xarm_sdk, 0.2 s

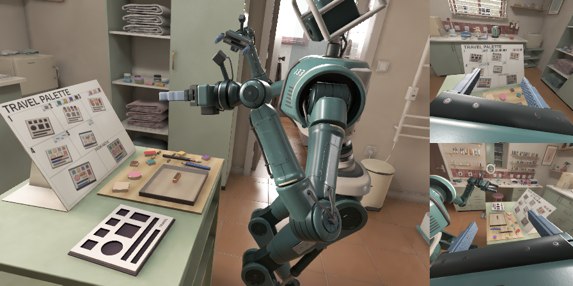R 391 -196 413, 15 96 -24, 95 -8 29, 110. L 426 328 303, 95 -23 -19, -26 -95 -15, 88. Base. Camera 191 988 460, 18 -91 -37, -97 -22 8
right.set_servo_cartesian([390.5, -195.8, 413.1, 129.5, -68.0, 133.7])
right.set_gripper_position(850)
left.set_servo_cartesian([426.4, 328.3, 303.2, -141.8, -76.0, -52.6])
left.set_gripper_position(678)
base.move(0.0, 0.0, 0.0)

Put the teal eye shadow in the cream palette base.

right.set_servo_cartesian([390.7, -195.9, 413.1, 129.5, -68.1, 133.7])
left.set_servo_cartesian([452.4, 297.8, 279.8, -154.5, -69.0, -42.4])
left.set_gripper_position(369)
